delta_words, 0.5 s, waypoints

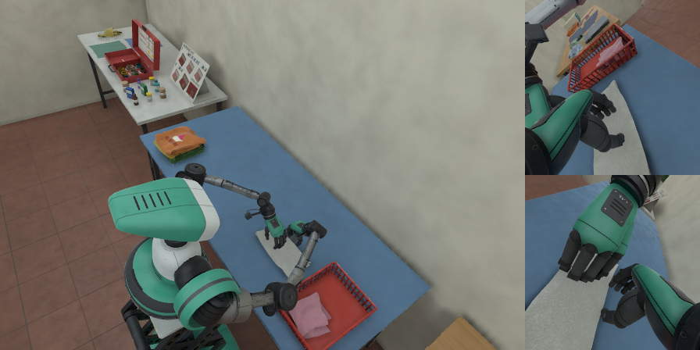R 247 1318 919, 0 100 0, -50 1 86, 44, tips 15 17 124, 21 76 125, 4 76 125, -13 77 122, -28 79 110. L 141 1318 898, -1 100 0, -63 -1 78, 44, tips 15 -17 125, 21 -76 125, 4 -77 125, -13 -77 122, -27 -79 109. Base. Camera 1395, 5 70 71, 100 -7 0

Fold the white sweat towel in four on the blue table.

R left 17 down 33 away 14 ccw 5t500500500i500500500m500500500r500500500l500500500 L right 11 down 34 near 17 cw 4 close 1t500500500i500500500m500501500r500500500l500500500 B500500500
